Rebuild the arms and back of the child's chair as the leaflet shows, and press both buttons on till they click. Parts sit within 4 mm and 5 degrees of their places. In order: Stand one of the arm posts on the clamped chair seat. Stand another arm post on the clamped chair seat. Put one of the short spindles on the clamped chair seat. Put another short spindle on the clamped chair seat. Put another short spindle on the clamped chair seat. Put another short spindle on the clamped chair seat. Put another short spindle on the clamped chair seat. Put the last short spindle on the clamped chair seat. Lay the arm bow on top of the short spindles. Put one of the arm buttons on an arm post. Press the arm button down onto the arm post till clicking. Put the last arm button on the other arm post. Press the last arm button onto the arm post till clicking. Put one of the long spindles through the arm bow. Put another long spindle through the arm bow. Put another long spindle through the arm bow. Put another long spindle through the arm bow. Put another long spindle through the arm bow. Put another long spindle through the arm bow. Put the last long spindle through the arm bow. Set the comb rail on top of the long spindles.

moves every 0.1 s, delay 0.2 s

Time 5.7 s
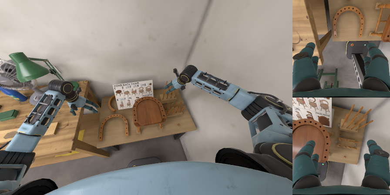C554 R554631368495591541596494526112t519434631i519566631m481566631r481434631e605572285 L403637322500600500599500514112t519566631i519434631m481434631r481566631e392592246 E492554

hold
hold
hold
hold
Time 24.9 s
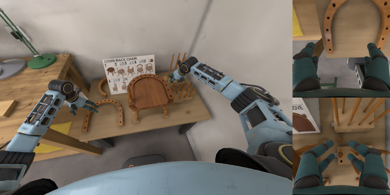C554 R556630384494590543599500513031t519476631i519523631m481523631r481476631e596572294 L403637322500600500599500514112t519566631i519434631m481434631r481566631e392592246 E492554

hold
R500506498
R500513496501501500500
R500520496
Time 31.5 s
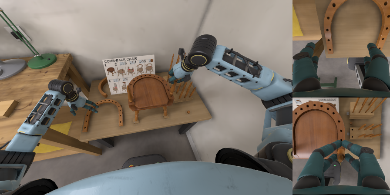C554 R538589343492590542598500518000t519495631i519508630m481515631r481483631e609559286 L403637322500600500599500514112t519566631i519434631m481434631r481566631e392592247 E492554

R501506498
hold
hold
hold
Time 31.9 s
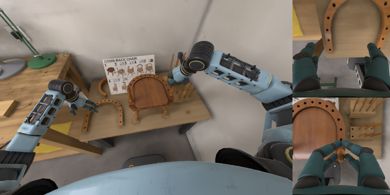C554 R539592342492590542598500518000t519495631i519508631m481515631r481483631e609560286 L403637322500600500599500514112t519566631i519434631m481434631r481566631e392592247 E492554

hold
hold
hold
R501501499
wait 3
Rt500499500i500498499m500495499r500505499
R500500500t500491500i500506500m500500499r500500499
Rt500483501i500514501m500506500r500495500
Rt500482500i500516501m500508500r500493500
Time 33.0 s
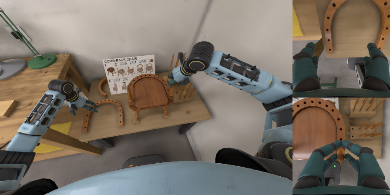C554 R539592342492590542598500518000t519494631i519508631m481515631r481483631e610560286 L403637322500600500599500514112t519566631i519434631m481434631r481566631e392592247 E492554

Rt500488500m500508500r500493500
Rm500505500r500496500
Rt500499500m500502500r500499500
hold
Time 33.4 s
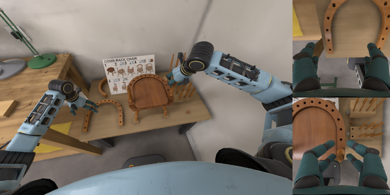C554 R539592343492590542598500518031t519476631i519523632m481523631r481477631e609560285 L403637322500600500599500514112t519566631i519434631m481434631r481566631e392592247 E492554

Rt500501500i500499499
hold
R501494499i500499500
R501484499
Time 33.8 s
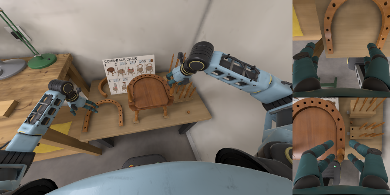C554 R539592343492590542598500518032t519476631i519524631m481524631r481476631e609560286 L403637322500600500599500514112t519566631i519434631m481434631r481566631e392592247 E492554

R501468499
R502452501
R510456508500501500500t500501500i500497500m500497500r500502500
R523479520500502500500t500503499i500494498m500494498r500505499
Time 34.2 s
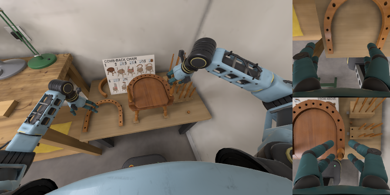C554 R539586342492590542598500518031t519476631i519523631m481524631r481476631e609558287 L403637322500600500599500514112t519566631i519434631m481434631r481566631e392592247 E492554

R534508529501503500500t500501500i500497500m500498500r500501500
R541531534501504500500t500503499i500495499m500496499r500504499
R542544534501504500500t500500501i500499500m500499500r500501500e513505483
R541550533501504499500t500502500i500496499m500496499r500504499
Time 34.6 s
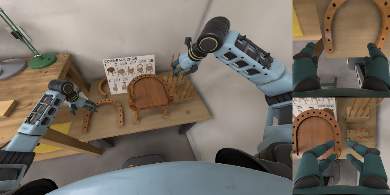C554 R546581349493590542599500516025t519478631i519519631m481520630r481479630e611557285 L403637322500600500599500514112t519566631i519434631m481434631r481566631e393592247 E492554

R540552532501504499500t500500501i500499500m500499500r500501500
R538554531501504499500t500503499i500497499m500496499r500504499
R536558529501503500500t500501500i500503501m500502501r500498501
R531562525501503500500r500498501
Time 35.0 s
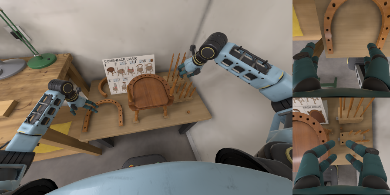C554 R559596361495590543599500511021t519479631i519517630m481518630r481482630e613559281 L403637322500600500599500514112t519566631i519434631m481434631r481566631e392592247 E492554

R525565519
R518565513
R512559508
R506548503
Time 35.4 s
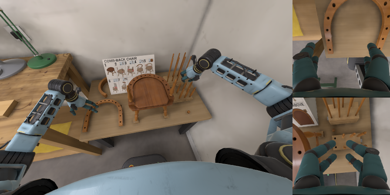C554 R569616369496590543600500508023t519480631i519519631m481519631r481480631e612565281 L403637322500600500599500514112t519566631i519434631m481434631r481566631e392592247 E492554

R502532500501501500500
R500517499
hold
hold
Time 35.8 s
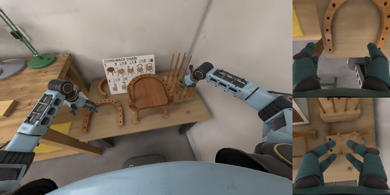C554 R571631371497590543600500508023t519480631i519520631m481519631r481480631e610569281 L403637322500600500599500514112t519566631i519434631m481434631r481566631e392592246 E492554

hold
hold
hold
hold
hold
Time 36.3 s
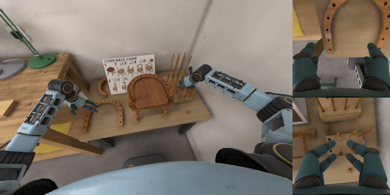C554 R571632371497590543600500507023t519480631i519520631m481519631r481480631e610569281 L403637322500600500599500514112t519566631i519434631m481434631r481566631e392592247 E492554

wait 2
R499507499
R499516500
R499523500e494506504
R499523500
R500516499
hold
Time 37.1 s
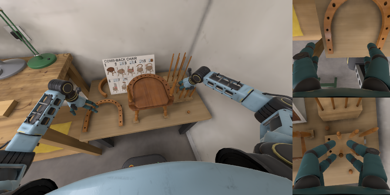C554 R571637371497590543600500507023t519480631i519520631m481519631r481480631e609571282 L403637322500600500599500514112t519566631i519434631m481434631r481566631e392592247 E492554

hold
R500500499t500504500i500495500m500496500r500504500
hold
Rt500504500i500495500m500495500r500504500
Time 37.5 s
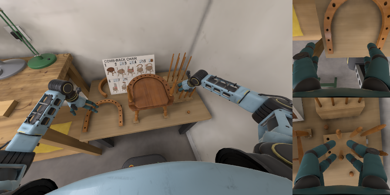C554 R571640371497590543600500507023t519480631i519520631m481519631r481480631e609571282 L403637322500600500599500514112t519566631i519434631m481434631r481566631e392592247 E492554

Rt500504500i500495500m500495500r500504500
Rt500504500i500495500m500495500r500504500
Rt500504500i500495500m500495500r500504500
Rt500504500i500495500m500498500r500502500
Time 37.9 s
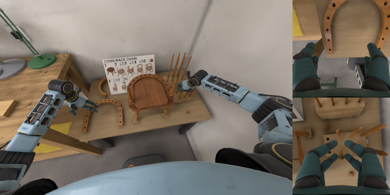C554 R571641371497590543600500507012t519486631i519514631m481514631r481485631e608572282 L403637322500600500599500514112t519566631i519434631m481434631r481566631e392592247 E492554

Rt500504500i500495500m500501500r500499500
Rt500504500i500495500
Rt500504500i500495500
Rt500504500
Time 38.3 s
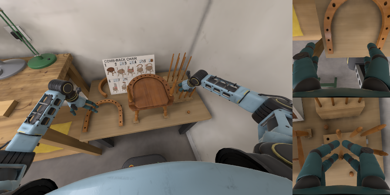C554 R571640371497590543600500507001t519491631i519508631m481513631r481485631e609571282 L403637322500600500599500514112t519566631i519434631m481434631r481566631e392592247 E492554

Rt500502499i500496498m500494498r500505498
Rt500503498i500494497m500492498r500507498
R500495499r500507498
R500491499t500503499
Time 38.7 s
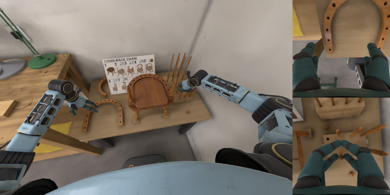C554 R571641371497590543600500507000t519493631i519506631m481513631r481486631e608572282 L403637322500600500599500514112t519566631i519434631m481434631r481566631e392592247 E492554

R500486499
R500483499
R500481499
R500481499
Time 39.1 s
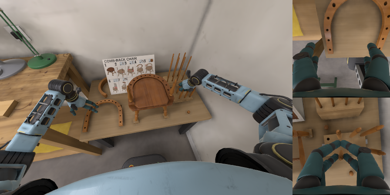C554 R571638371497590543600500507000t519493631i519505631m481512631r481486631e609570281 L403637322500600500599500514112t519566631i519434631m481434631r481566631e392592247 E492554

R499486499
hold
R500496500
hold
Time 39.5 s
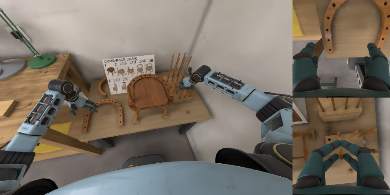C554 R571633371497590543600500507000t519493631i519505631m481512631r481486631e610569281 L403637322500600500599500514112t519566631i519434631m481434631r481566631e392592247 E492554

Ri500496498
R500499499t500502499
R500494499
R500484499
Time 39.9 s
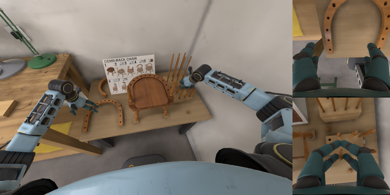C554 R571632371497590543600500507000t519493631i519505631m481512631r481486631e610569281 L403637322500600500599500514112t519566631i519434631m481434631r481566631e392592247 E492554

R499469499
R497455498
R492444497500499500500
R487437495
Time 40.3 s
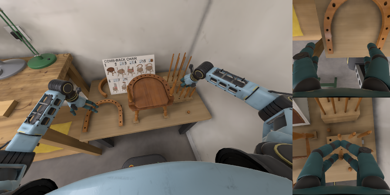C554 R571624371497590544600500507000t519493631i519505631m481512631r481486631e611566281 L403637322500600500599500514112t519566631i519434631m481434631r481566631e392592247 E492554

R480435493500498500500e498483509
R473436492500498500500e494484513
R465439490500497500500
R458444488500497499500
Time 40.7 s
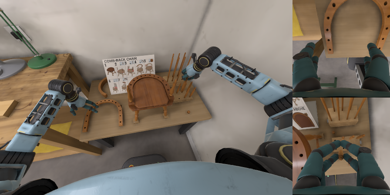C554 R565604369496590544600500509000t519493631i519505631m481512631r481486631e611561283 L403637322500600500599500514112t519566631i519434631m481434631r481566631e392592247 E492554

R451451485500496500500
R446457484499496500500t500502499
R442464482499495500500
R438470482500495500500
